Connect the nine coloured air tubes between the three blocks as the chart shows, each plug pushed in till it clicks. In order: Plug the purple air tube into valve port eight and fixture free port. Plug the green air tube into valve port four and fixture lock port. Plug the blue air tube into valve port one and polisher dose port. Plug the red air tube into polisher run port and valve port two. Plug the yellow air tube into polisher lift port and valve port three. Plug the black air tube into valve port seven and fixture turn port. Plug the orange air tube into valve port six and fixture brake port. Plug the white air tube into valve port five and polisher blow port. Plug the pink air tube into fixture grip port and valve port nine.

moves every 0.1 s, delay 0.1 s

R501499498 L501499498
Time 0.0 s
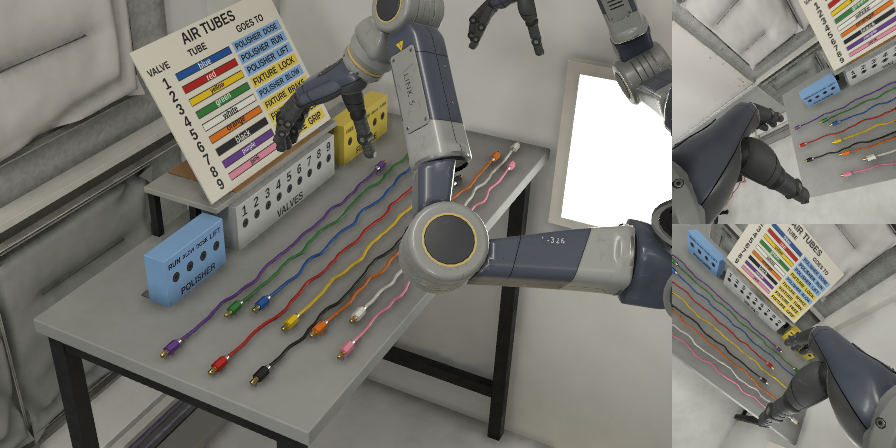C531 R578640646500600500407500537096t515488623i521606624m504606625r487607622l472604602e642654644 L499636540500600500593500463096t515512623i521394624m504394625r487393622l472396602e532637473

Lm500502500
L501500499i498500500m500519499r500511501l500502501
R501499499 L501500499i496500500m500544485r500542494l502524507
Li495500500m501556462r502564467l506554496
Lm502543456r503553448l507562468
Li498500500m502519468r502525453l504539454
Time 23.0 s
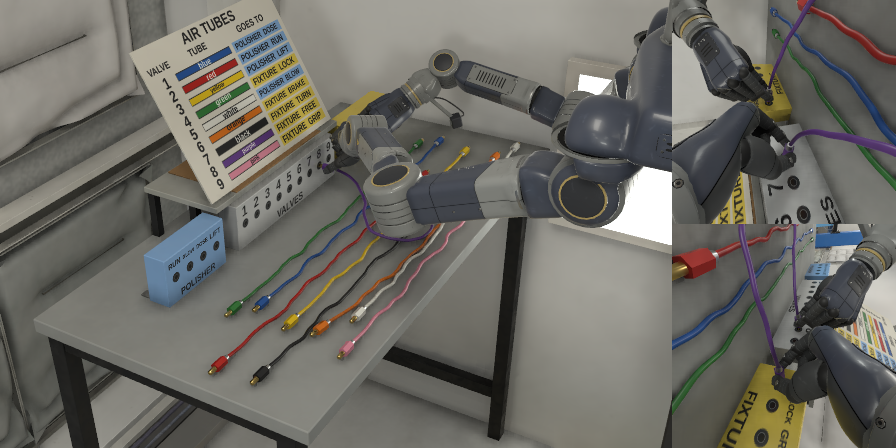C531 R515715703435568535452500412001t517536624i517560625m507545562r490543555l478542551e625691675 L499715675437569535452500413002t516465624i516442625m507455562r490457555l478458550e526669559

L500499499t502484495i502514495m500500501
R500499499t500513496i502485495 Lt503481493i503517493
Rt501516494i503483493 Lt503478491i504520491
Rt501520493i504480492 Lt503475490i504523490
R499500500t501524490i504476489e499496503 L499499499t502481493i502518493
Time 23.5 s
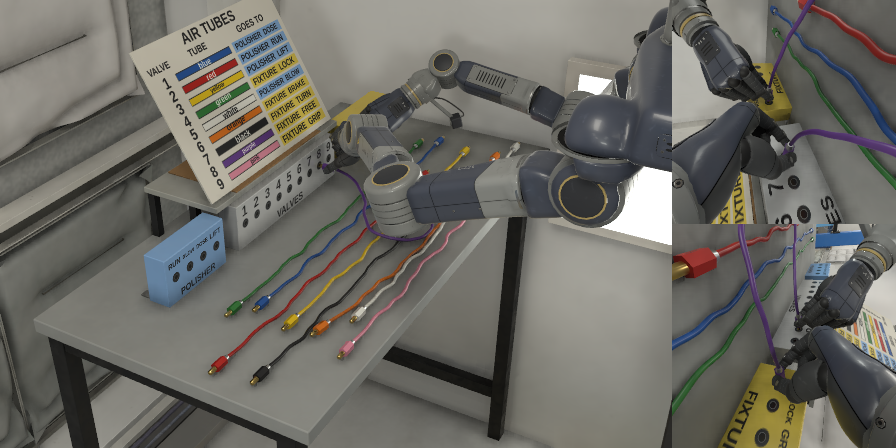C531 R515715704435568535452500412001t516536624i516559625m507545562r490543555l478542551e625691675 L498715675437569534452500412001t517465624i518442625m507455563r490457555l478458550e526669559

R497500501501501502500t502527488i504473487 L497500500500502501500t501486495i499513495m500500499
R494500502502501503500t502527487i503472486 L494500502t501483494i500516494
R492500504 L491499502t502480492i504519492
R491499505 L490498502501500500500t502477491i504521491
R490498506 L488499503t501474489i504524489m500500501
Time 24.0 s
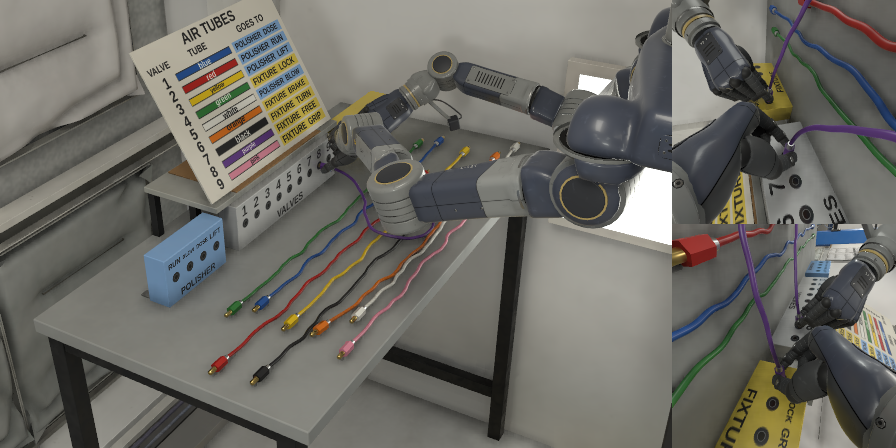C531 R514715705434566536452500412000t517537623i516560625m507545562r490543555l478542551e624690675 L497715676437569536450500413002t518465624i518442625m507455562r490457555l478458550e527669561

R490499506 L489501503t500471487i502527487
Lt500470486i502528486
R496499503 L495500500
R500500500 L499500498
R502500498 L502500497
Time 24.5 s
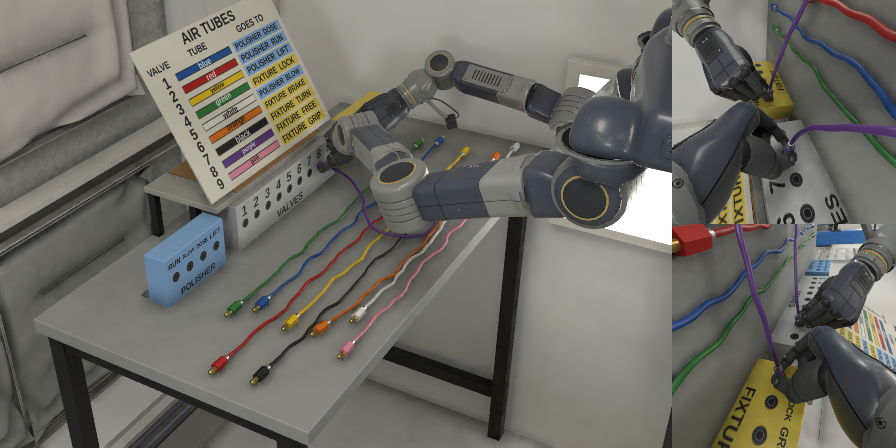C531 R513715705434566536452500412000t518537623i516560625m507545562r490543555l478542551e622689675 L496715677437569536450500413001t518464624i516442625m507455563r490457555l478458550e528670562

R503500498 L503500497
Le498497500
R499499499 L499499499
R498499500 L498499500t502477490i504522490m500500499
Lt501482493i503517493
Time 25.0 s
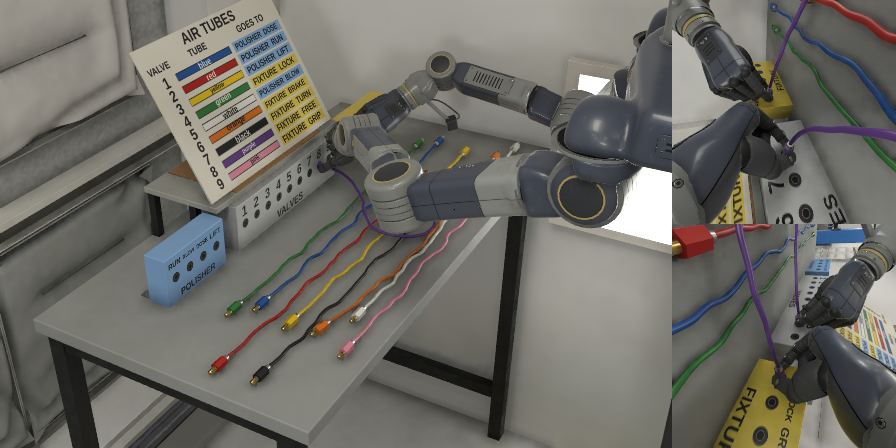C531 R513715705434565537452500413000t517537623i516559625m507545562r490543555l478542551e624690675 L496715677437569536450500413001t516464624i516442625m507455563r490457555l478458550e526669561

Lt501479492i503520492
Rt502527488 Lt501476490i503523490
Lt502473488i505525488
R500500499 L500500499t502471487i505527487m500500501
hold
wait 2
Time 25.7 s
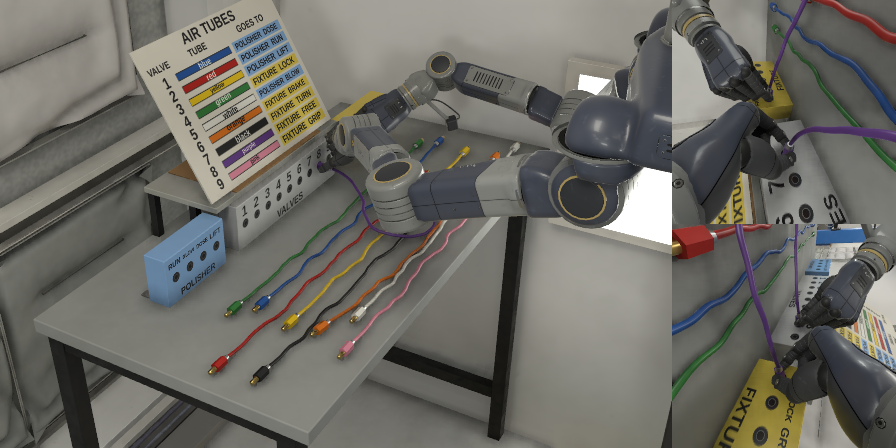C531 R513715705434565537451500413000t517537623i516559625m507545562r490543555l478542551e624690675 L496715677437569536450500413001t516464624i517442625m507455563r490457555l478458550e526669561

R500499499 L501499499
hold
hold
Rt503528487
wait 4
Rt502524490i504476490 Lt502475490i504523490
Rt501510497i502490497 Lt500489497i501510497
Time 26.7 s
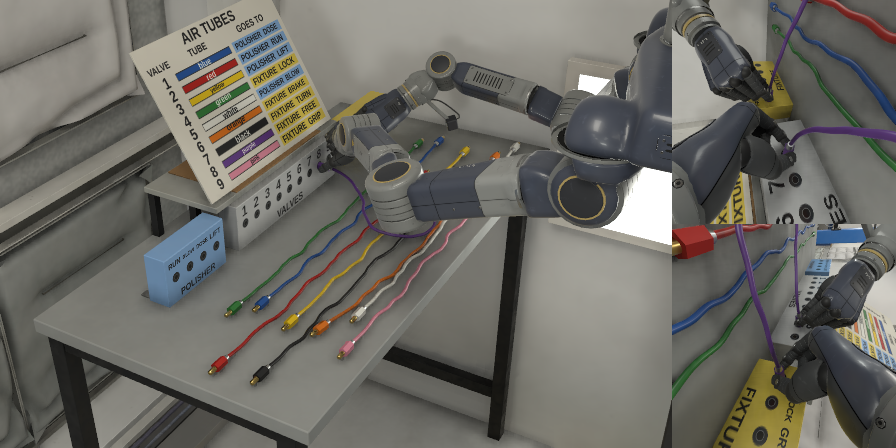C531 R513715705434565537451500413000t518537623i516559625m507545562r490543555l478542551e624690675 L496715677437569536451500413001t516465624i516442625m507455563r490457555l478458550e526669561

Rt500499500i499500500 Lt500501500i501500500
R501500498t499498500i498501500 Lt500502500i501498500
Rt500497500i499503500 Lt500503500i500497500
Rt500498500 Lt500503500i500496500
Ri500502499 L501499498
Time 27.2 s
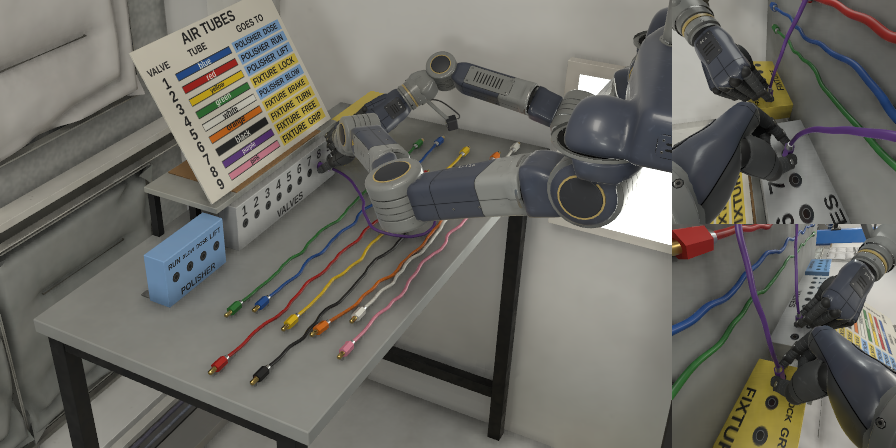C531 R513715705434565537451500413005t518534624i516562625m507545562r490543555l478542551e624690675 L496715677437569536451500413006t516468624i516439625m507455563r490457555l478458550e526669561

Rt499497500m500500502r500499502l500499501 Lt500502500m500500502r500501502l500501501
Rt498497500i499500500m500499505r500498504l500499504 Li499499500m500501506r500501504l500501503
R500498499t498497500m500500507r500497505l501498506 L501498498t499501500r500502507l501502506
R500497500i499500501m499499508r500499506 L500497499m499500505l501501504
R503491498l500500502 L503491497m499499504r500501503
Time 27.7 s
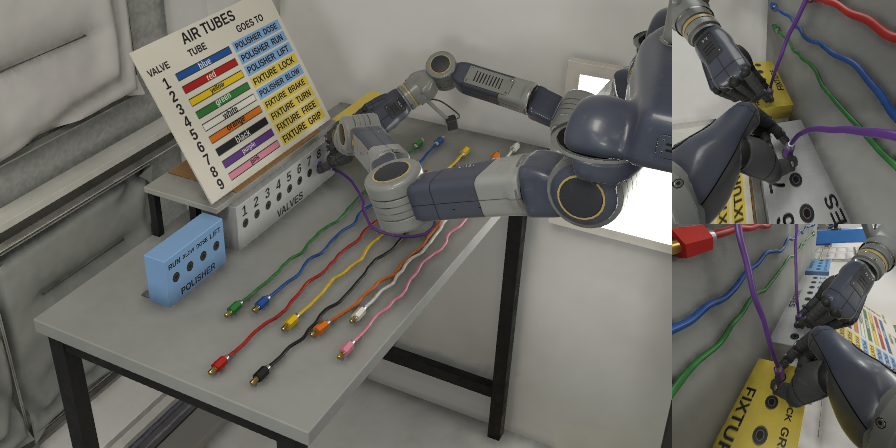C531 R513715705434565537451500413009t516530624i515564625m507544569r490540561l479539556e624690675 L496715677437569536451500413009t515470624i516436625m507456569r490459562l478460555e526669561

R507484496m500499504r500500502l500500502 L507484494r500500502l501501503
R511479495500503500500m500500502r500500502 L507477487501497502500m500500502r500500502
R514478495500506500500t499499501m500500502r500500502 L506475479502494504500m500500502r500500502
R515482497500510500500r500500502l500500502 L502477470503490505500r500500502l500500502
R515487500500514500500r500500502 L497480463504487507500r500500502
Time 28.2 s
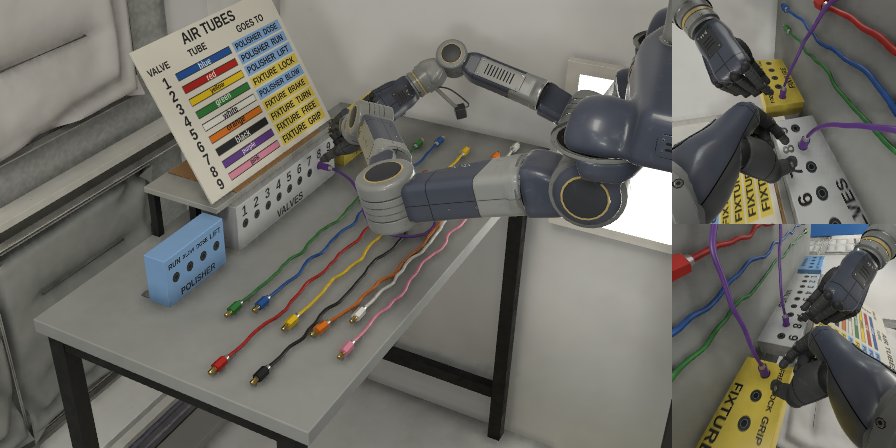C531 R518706704436565541446500416009t515529624i515564626m506543573r490541564l478539558e628691676 L498705670432565533456500410010t515470624i516436625m506455572r490459564l479461558e522666554

R513491503500517500500 L492483460505484507500m500501501
R511493505501518500500l501500501e511504499 L488485459505483507500
R509493506501518500500 L485487459505483506500m500501501
R508495507500518500500 L483489460505482505500
R508496507500519501500 L482491459505482504500m500500501
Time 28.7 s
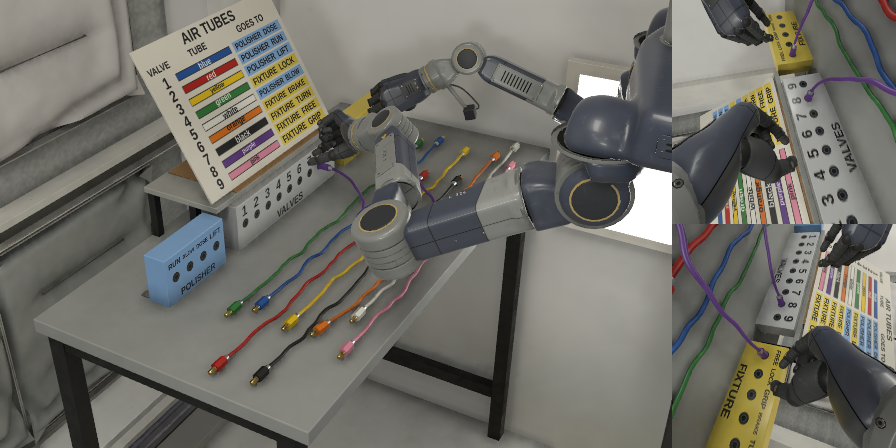C531 R525702707453565560422501438010t515529625i515564626m506543574r490541566l479539560e636694675 L490696648418554517484506402009t515470624i516436625m506456574r490459566l479461559e521675538

R508496507500519500500 L482493459505482503500e506515482
R508497506500519500500 L483496458504482502500e506512484
R509498506501519500500 L485498458504482501500e507512485
R511498507501520500500 L485500457504482500500e507512486
R511499507500520500500 L485501457503482499500e507511487
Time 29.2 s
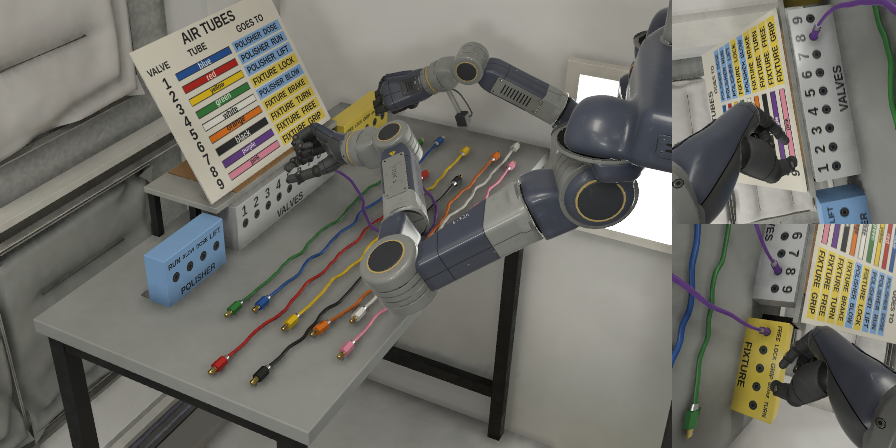C531 R530701712477565573405500469010t515529625i515564626m506543574r490541566l479539560e635698671 L480693625414551493517516403009t515470624i516436625m506456574r490459566l479461559e524683527

R511501507500519500500 L485504458502482498500e507509489
R511502507501519500500 L485506458502482497500e507508490
R511503507501519500500 L485509458501482496500e506507491
R510504507501519500500 L484511458500482495500e505506492
R510506507500519500500 L484513458500483494500e504504493
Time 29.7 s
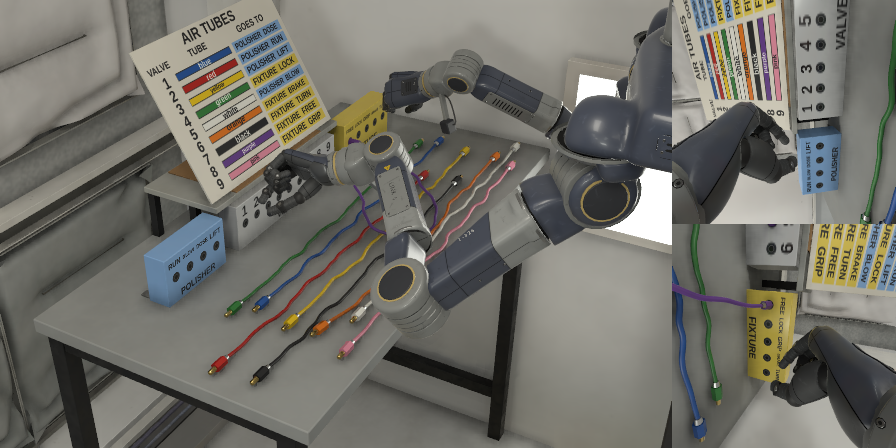C531 R537702716504565576400500505010t515529625i515564626m506543574r490541566l479539560e630701667 L470696602424556468549517415009t515470624i516436625m506456574r490459566l479461559e528688520

R511509508500519500500 L485516459499483494500e503503494
R511512507501518500500 L485519460498483493500
R509516507501516500500 L486522463498484493500
R508518506500514500500 L488524467497486494500
R508519506500513500500 L489525471497488494500
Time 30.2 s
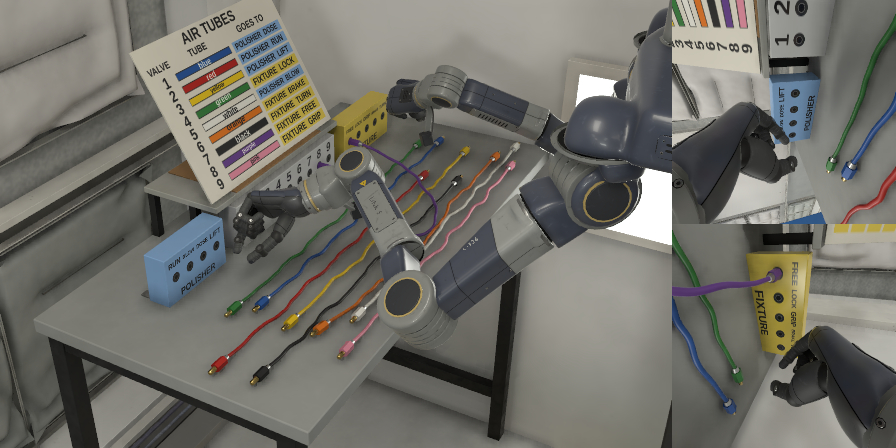C531 R543709720529564571408500538010t515529625i515564626m506543574r490541566l479539560e625702664 L462707580445563445575507434009t515470624i516436625m506456574r490459566l479461559e530691517

R506516504500510500500 L491520478498491495500
R505511503500507500500 L495513485498494497500
R503505501 L499506492499497499500
hold
hold
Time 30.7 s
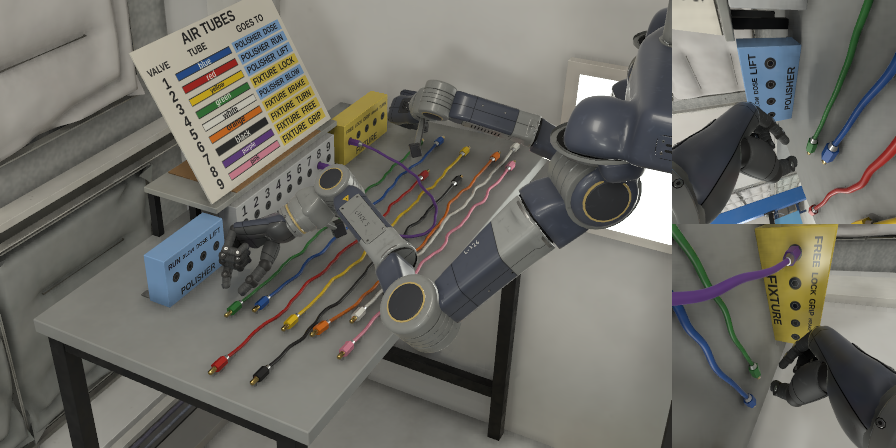C531 R546716722538564566414500550010t515529625i515564626m506543574r490541566l479539560e623702663 L458716571457564437583500444009t515470624i516436625m506456574r490459566l479461559e531692517

L501499500500500500500
hold
R501502499 L500502499
R501506499 L500506499
R501511500500501499500 L500511498
R501515500 L500515498e502502499
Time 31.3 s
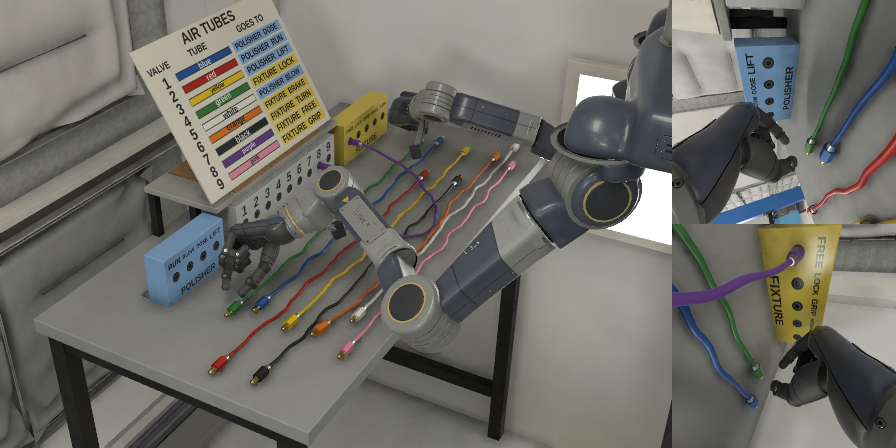C531 R546717722538564566413500550010t515529625i515564626m506543574r490541566l479539560e623703662 L458717571457564436583500444009t515470624i516436625m506456574r490459566l479461559e532693517

R501516499 L500516499
R501514499 L501515499
R501511500 L501511500
R501508500 L501507499
R501504499 L501503500
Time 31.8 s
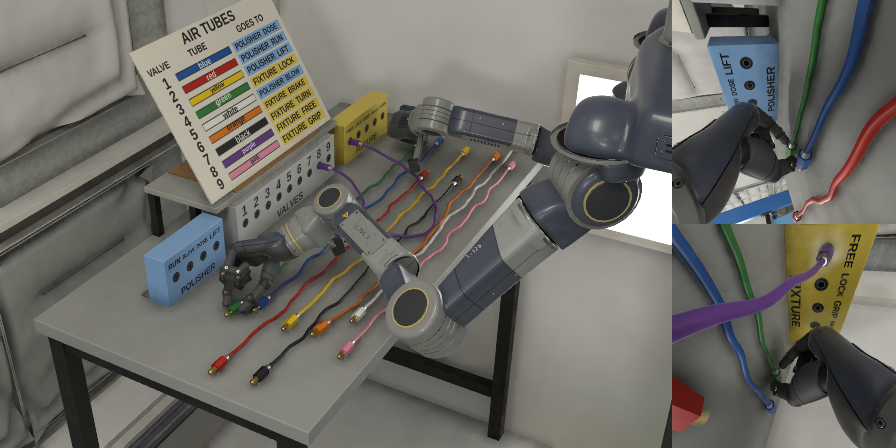C531 R546725722540564566414501551010t515529625i515564626m506543574r490541566l479539560e624704660 L458725570457564436583500444009t515470624i516436625m506456574r490459566l479461559e534695516

hold
Li499499500
hold
Rt501500499i500500499 L501500499
hold
Rt501506500i501494500 Lt501495500i501505500
Rt500504500i500496500
Rt500504500 Li501506500
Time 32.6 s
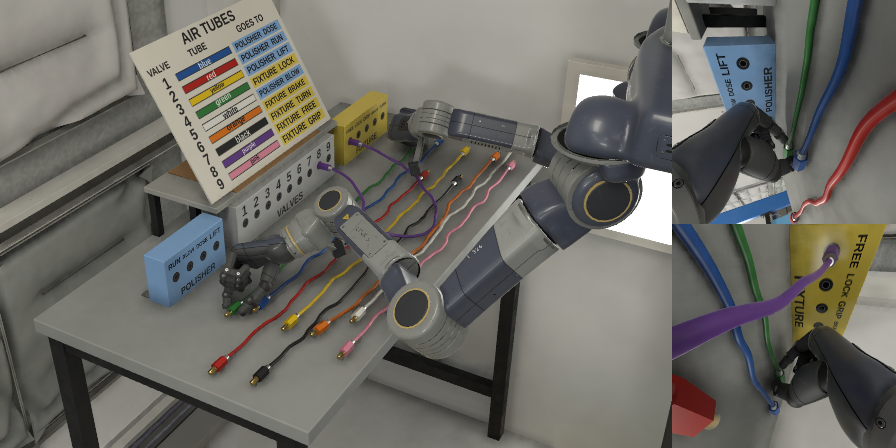C531 R546726722539564566414500551007t515531624i515563626m506543574r490541566l479539560e624705660 L458726570457564437583500444007t515469624i515437626m506456574r490459566l479461559e534695516

Rt500505500i501494500 Lt500495500i501506500
Li501507500
Rt501500500i500498500 Lt500497499i501505498
Rt501507497i501492496m500500499r500500499l500500499 Lt501489496i502513495m500500498r500500498l500500498
Rt502516494i503484493m500500497r500500497l500500497 Lt503481492i504521491m500500497r500500497
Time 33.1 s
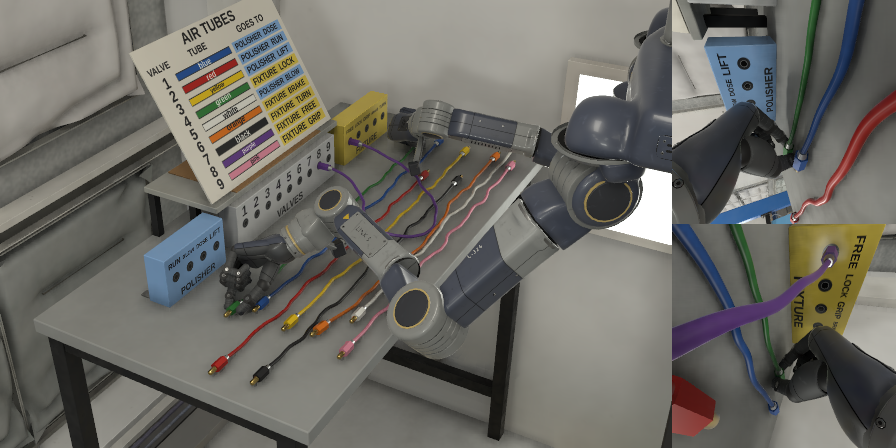C531 R546726722539564566414500551003t515534625i515560626m506543574r490541566l479539560e624705660 L458726570456564437583500444003t515466625i516440626m506456574r490459566l479461559e534695516

Rt502523491i504478490 Lt503477491i504523490l501500497
Rm500500497r500500497 Li504523490m500500497r500500497
Rt502520492i504481492m500500497r500500497l501501498 Lm500500497r500500497l501499497
Rt501513496i502487496m500500497l501501498 Lm500500497
Ri502486495m500500497r500500497l501501498 L501501500m500500497r500500497l500500498
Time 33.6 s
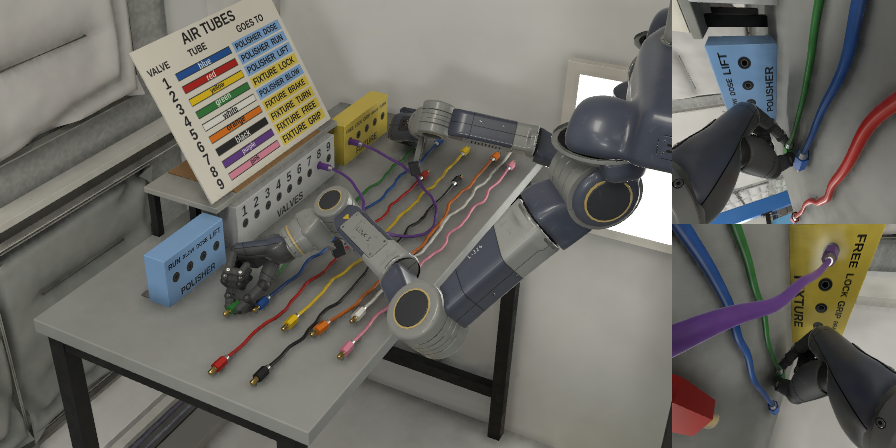C531 R546726722539564566414500551000t515536624i517559625m506544570r490541562l479540556e624705660 L458725570456564437583501444000t515464624i517441626m506456570r490459561l479460555e534695516

Rt502515495i501484494m500500497r500500497l500500498 Lm500500497l500500498
Rt503518493i503482492m500500497l500500498
Rt503520492i503480492m500500497r500501497l500500498 Lm500500497r500499497l500499498
R501499500t503521491i503479491m500500497l500501498 L501499499
R501496500t503520492i504481492r500501498 L501497499
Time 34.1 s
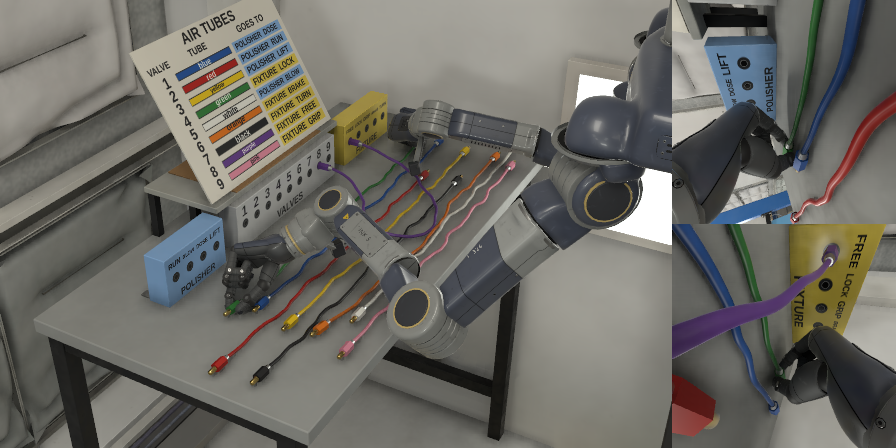C531 R546726722539564566414500551001t515535624i516558625m506544565r490541558l479541553e624705660 L458725570457564437583500444000t515464624i516441626m506456566r490459558l479460552e534695517

R501492500t502517494i503483493m500501498r500501498l500501498 L501493500t504480492i503521491m500499498r499499499l500499499
R501488500t502510497i502489496 L501488500t503487496i501515495m500499498r499499499
R501488499t502508498i499490497r499501499 L501488500t503491497i501511496l500499499
R501493499i501491497r499501500 L501493499r500499499
hold
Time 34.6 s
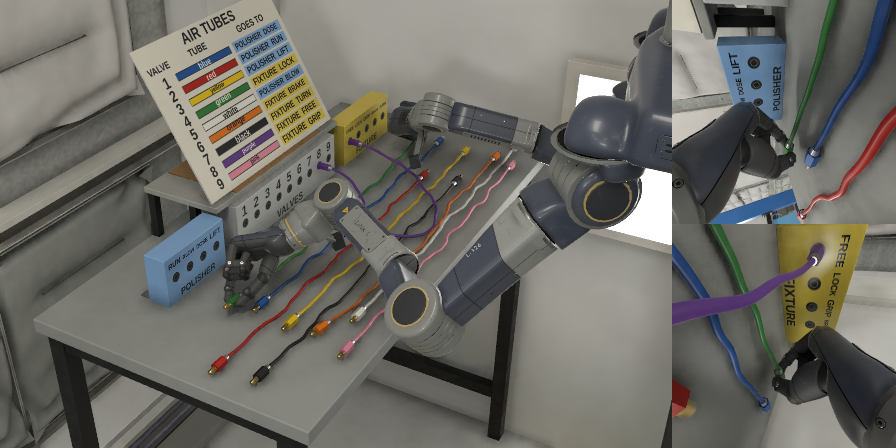C531 R546722722539564566414500551002t515535624i516559625m506545563r490542556l478542551e624704661 L458722570457564437583500444002t516465624i516441626m506455563r490458556l478458551e533694516

Lt501489497i502510497
hold
hold
hold
R501499500 L501499500
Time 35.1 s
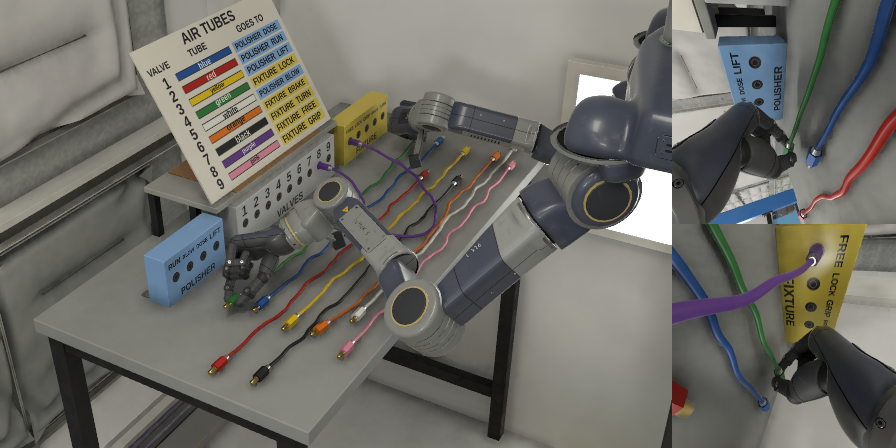C531 R546722722539564566414501551002t516534624i516559625m506545563r490543556l478542551e623704661 L458721570457564437583500444002t516465624i516441626m506455563r490457556l478458551e533694516

hold
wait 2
R502494499t501512496i501489496 L502494499t500488496i501513495
R503488499t501513496i501488496 L503488499t501486496i502515495
R508478496t502514495i502487495e502497505 L508479496t501486495
R515471492e506498505 L514472493
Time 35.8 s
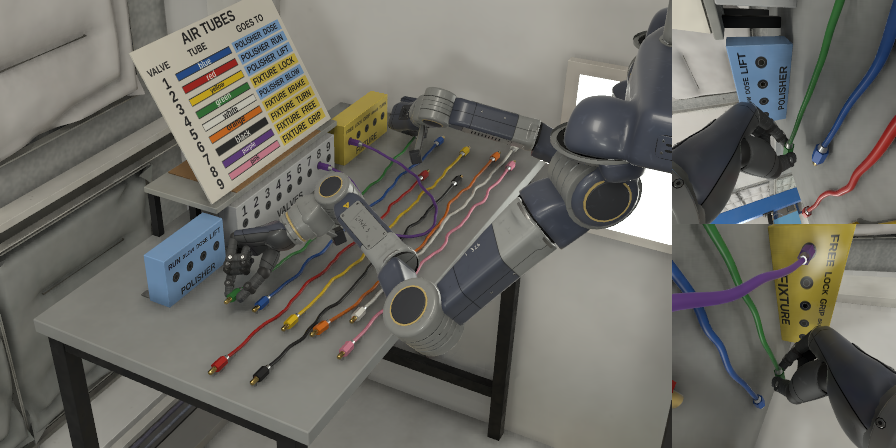C531 R547718722539564566414501551002t516535624i516559625m506545563r490543556l478542551e623704661 L458718570457564437583500444002t516465624i516441626m506455563r490457556l478458551e533693516

R525470486500499500500t502515495i503485495e513504500 L524471487500501500500t501484494i503516494e502497485
R534475480500498500500t502518493i503482493e520511493 L534475482500502500500
R542483476500496500500t501521492i503479491e527517485 L542483479500504499500
R544489475500495500500t502524490i504476489e531519479 L544489479500505499500t501482493i502520492
R533490480500493499500t502526489i505474488 L536490488499507499500t502479492i503522490
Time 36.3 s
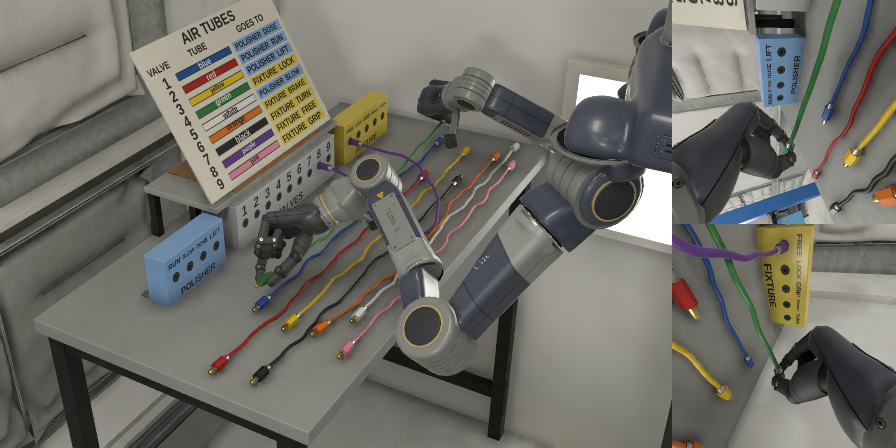C531 R563706711535564568411500546001t516536624i516559625m506545563r490543556l478542551e633708658 L475705561454565439580501439001t516464624i517441626m506455563r490457556l478458551e536695506

R517489487500490499500t502529487i506471486 L524489501499510498500t502476490i504525489
R495486496500486500500 L506487518499514497500t503473488i506527487
R478484503500483500500t502525489i505474488 L492484533499516497500t502475489i505526488
R470485507500482499500t501521491i504478490 L487484540499517497500t502473488i505527487
R470487507499482500500t502524490i505475489 L488487542499518497500t503471487i506530485
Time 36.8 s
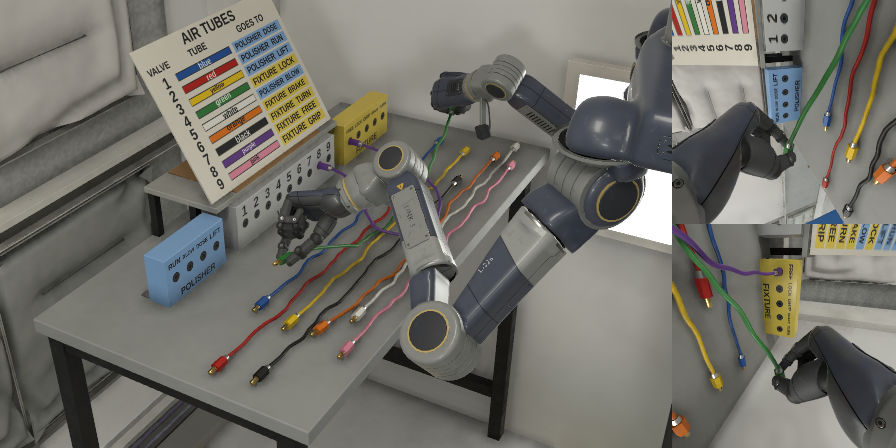C531 R562698708518564575403500523001t516536624i516559625m506545563r490543556l478542551e640710656 L480698569443565451563496422001t516464624i516442626m506455563r490457556l478458551e537694503

R473490505499482501500t502527488i505472486 L491490540500518497500
R475492503500481501500t503528487i504470485 L494491538501518498500e485485511
R477494502500481500500i506471485 L496493537501519498500
R479496502500481500500 L497496536501519498500
R481497501500481501500 L498497535502518499500
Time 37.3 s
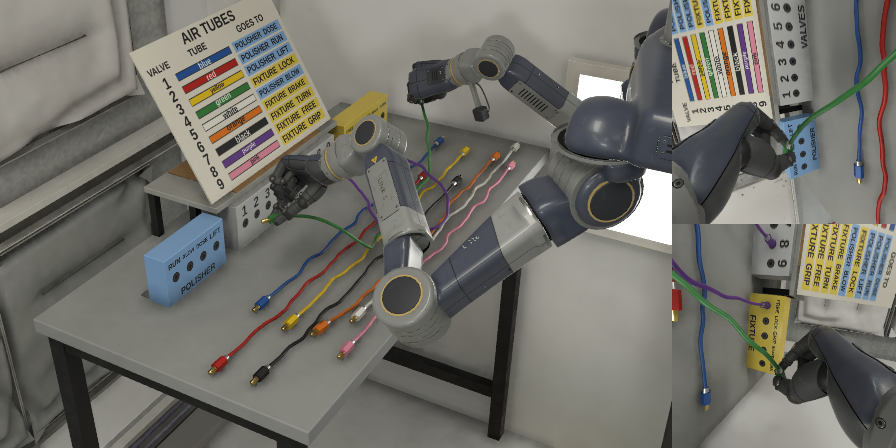C531 R546694711492564576401501488000t515536624i516559625m506545563r490543556l478542551e638704665 L476694592433568472532493406001t515464624i516442626m506455563r490457556l478458551e528685511

R483498500500481501500 L500498534502518499500
R485499500500481501500 L502500532502519500500
R486501499499481500500 L503501531502519500500
R487503498499481500500 L504502531503518500500e495494506
R487504497500481501500 L504504531503518500500
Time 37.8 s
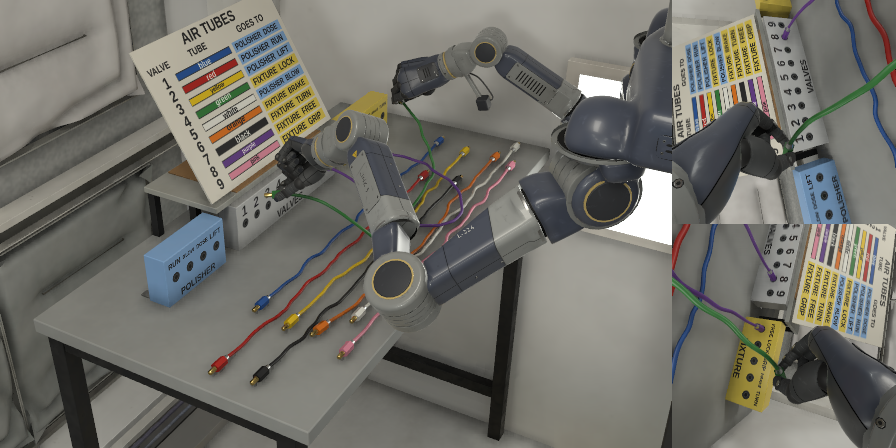C531 R536694711465565568411501454000t515536624i516558625m506545563r490543556l478542551e639698671 L477694612428570498498495400001t515464624i516442626m506455563r490457556l478458551e525682516

R487506497500481501500 L505507530502519501500
R488508497500481500500 L506509530503519501500
R489513497500481500500 L506513529503518502500
R489518497500482500500e491491505 L505518528503517502500
R489523497500483500500t504525489i505474488 L505524526502516502500
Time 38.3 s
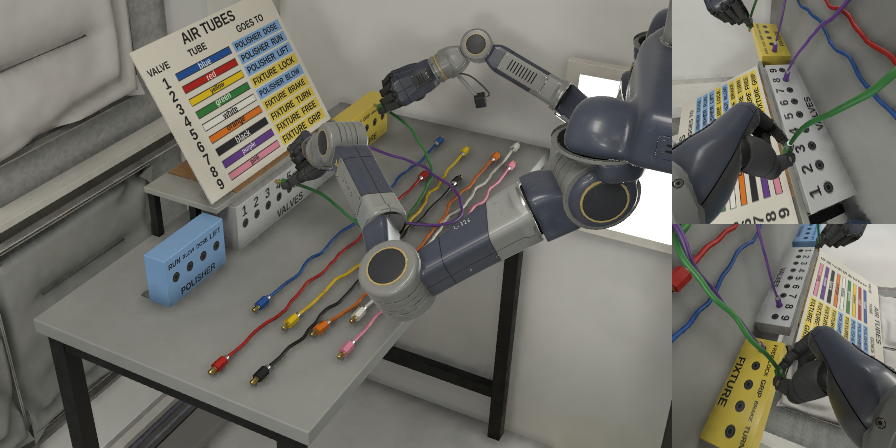C531 R528700710443565551433500426000t515536624i516558625m506545563r490543556l478542551e636694675 L480699630431568526464499407001t515464624i516442626m506455563r490457556l478458551e523681521

R490526498500485500500t503517494i503482493m500501499r500501499 L504528523502515502500
R492527498500489500500t502512496i502487495 L503527517502511502500
R495523499500493500500 L501523510501507502500
R498517499 L501517505t505473488i505526487
R500509499t502513496m500499501 L501509501t504481493i503519492m500500499r500499499
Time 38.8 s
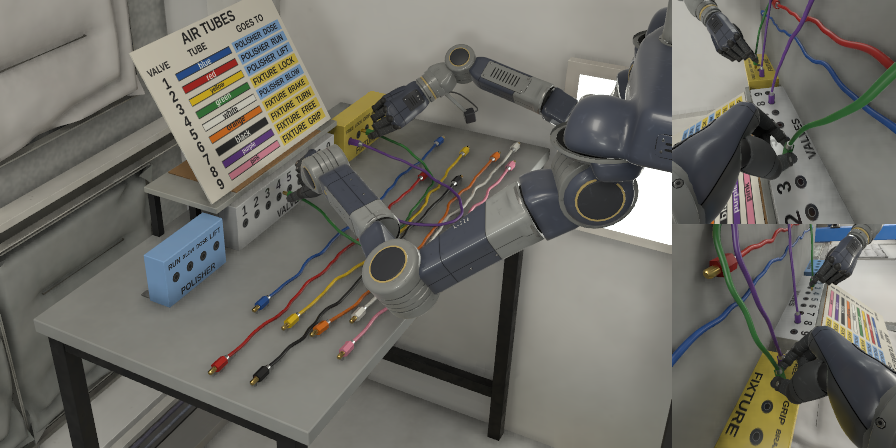C531 R522714710434565538450500413002t515535624i516559625m507546562r490543555l478542550e630693674 L481714641436565541446500416001t515464624i516442626m506455563r490457556l478458551e526685528

R501504499 L502504499t503486495i502514495
hold
hold
hold
hold
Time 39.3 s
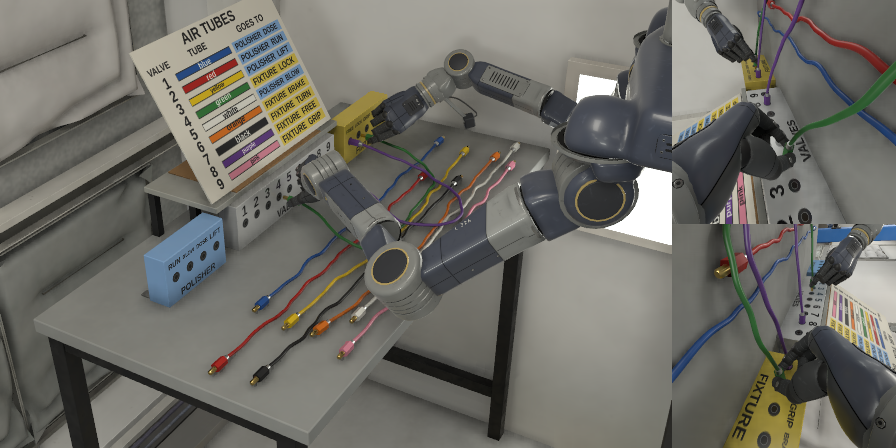C531 R523716710434565538450500413002t515535624i516558625m507545563r490543555l478542550e630694674 L481715641436565541446500416002t515465624i516442626m506455562r490457555l478458551e526686528

hold
R501498498
hold
hold
R500499499
hold
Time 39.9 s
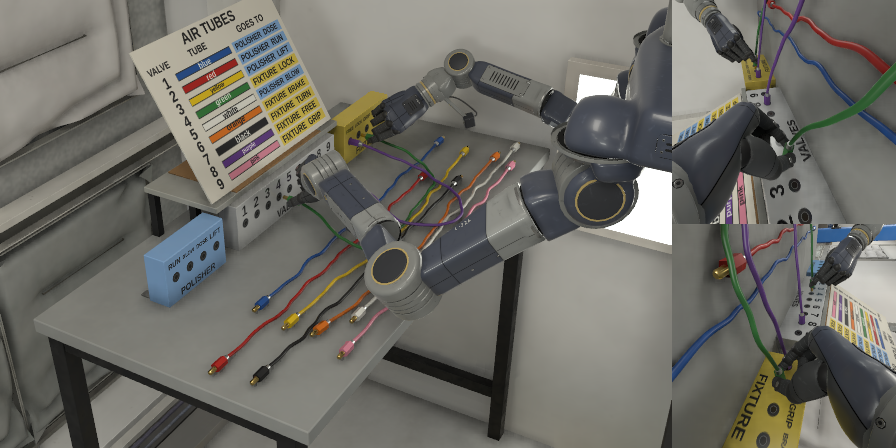C531 R523715709434565538450500413002t515535624i516558625m507545563r490543555l478542550e630694674 L481715641436565541446500416002t515465624i516442626m506455562r490457555l478458551e526686528

hold
hold
hold
hold
hold
hold
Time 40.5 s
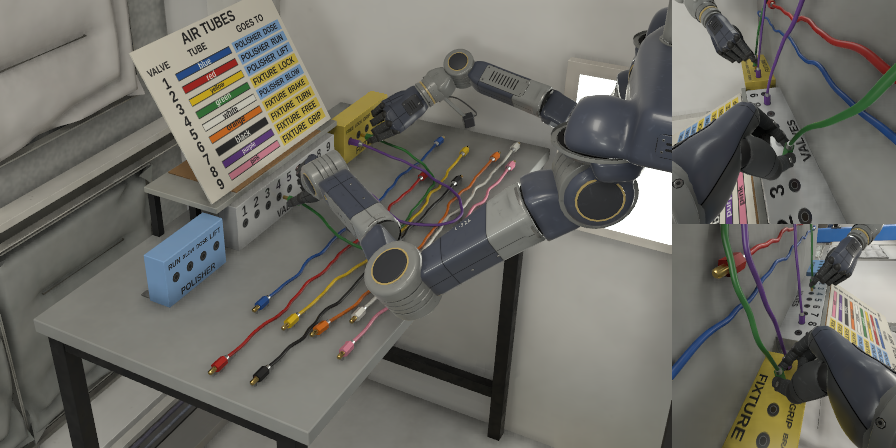C531 R522715709434565538450500413002t515535624i516558625m507545563r490543555l478542550e630693674 L481715641436565541446500416002t515465624i516442626m506455562r490457555l478458551e526686528

hold
R500499500498501497500 L499499500499498498500
R498499502497503495500 L497498501499496497500
R497499502498502496500 L496498501499497498500
R498499501 L497499501
R497498501 L496499502e497495505
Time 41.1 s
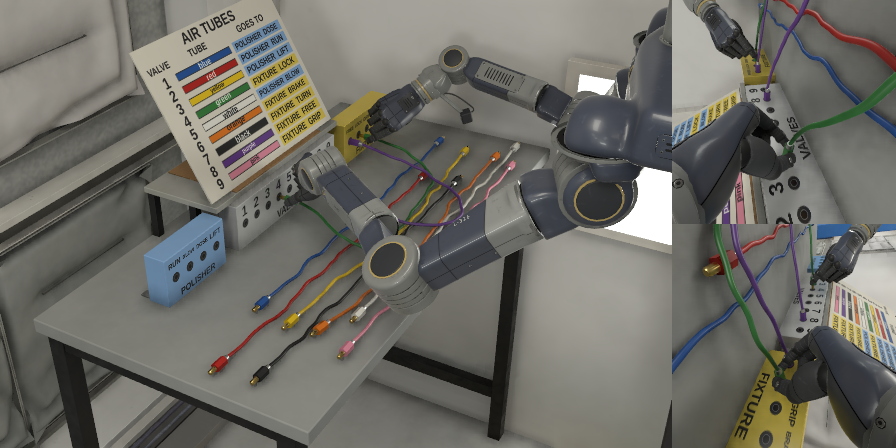C531 R521715710438569537448500415002t515535624i516558625m507545563r490543555l478542550e628691676 L480715642436567538449500414002t515465624i516442626m506455562r490457555l478458551e525684529

R496499501 L496499502e497495505
L498499501
hold
Lt503484494i503515494m500500501
Lt502481493i503518493
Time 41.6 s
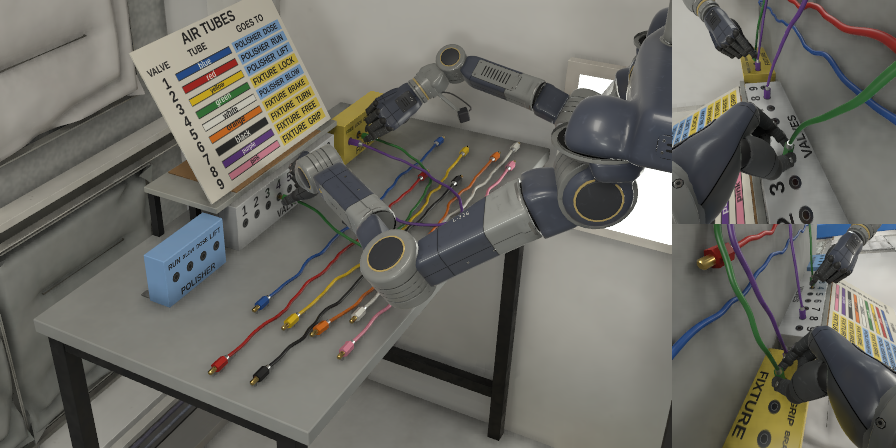C531 R520715711438569537448500414002t516535624i516558625m507545563r490543555l478542550e627690676 L479715643436567538449500414002t516465624i516442626m506455562r490457555l478458551e524683531

R500499499 Lt503478491i504521491
Lt502485495i502514495
R498499500 L498499500500501500500t502481493i503518493
R495499502 L496499501501502500500t501486495i500514495
R493498504500499500500t502518494i503485495 L493499503501502501500t502482494i502517494
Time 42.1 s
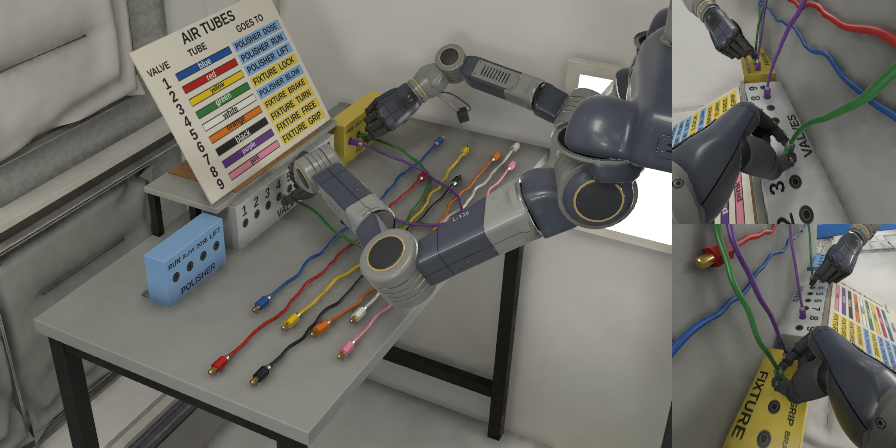C531 R520715711438570537448500414002t516535624i516558625m507545563r490543555l478542550e626690676 L478715643437567538448500415002t517465624i517442626m506455563r490457555l478458551e524683531

R491498505t501521492i503482493 L491500504t502479492i503520492
R491499505t501523490i503479491 L490498504t501476491i504522490
R490499506t500525489i504476489 L489499504t500474489i505525488
R490500505t499527488i502472487 L489499504t499471487i505527487
Rt502528487i496471485 Lt499470486i504529485
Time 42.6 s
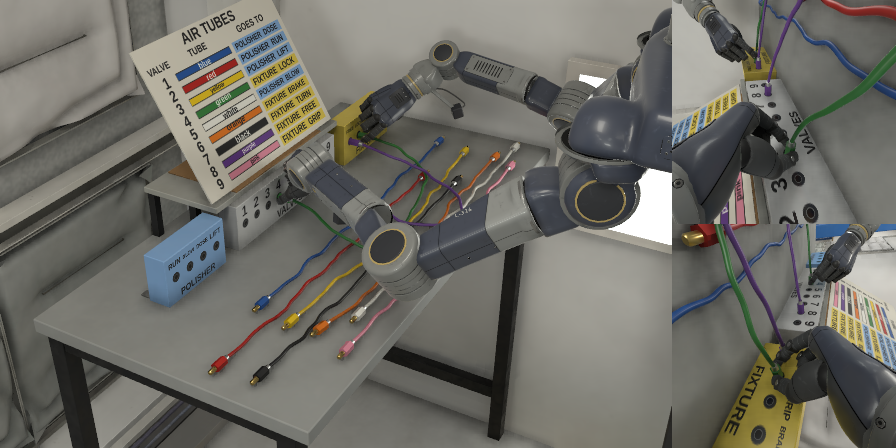C531 R517715714438570537449500414000t515537623i523558626m507545563r490543555l478542550e622686677 L475715645437567540447500415001t520465624i517443625m506455563r490457555l478458551e524682535

R498499499 L495499500501500501500
R502499497t507527487i504471485 L500500499t500470486
R504499496 L503500498
R504499496500500500500 L503500497
Rt507521492i503478491 L502500498
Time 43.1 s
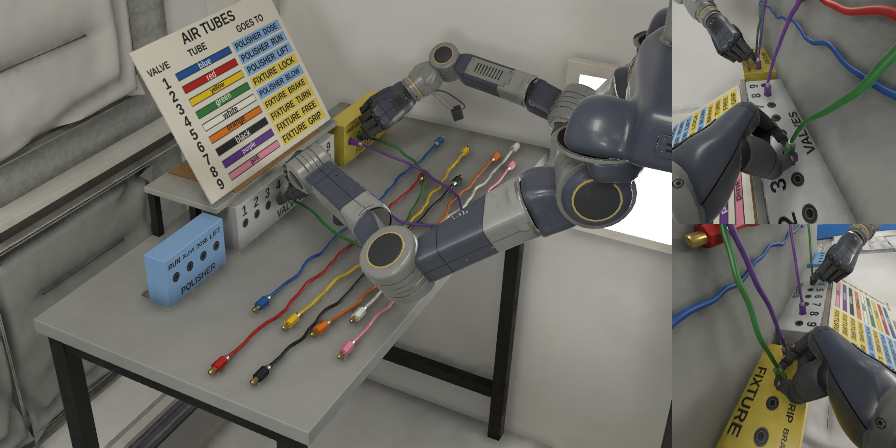C531 R517715713438570537449500414000t513536623i517558625m507545563r490543555l478542550e623688677 L476715644437567540446500416001t518465624i516443625m506455563r490457555l478458551e524683533

R501499498t508523491i504477490 L499500500
R500499498t508526489i503474488
R500499498t508529487i502471485
Ri506472486
Rt508526488i505475488 L499500500
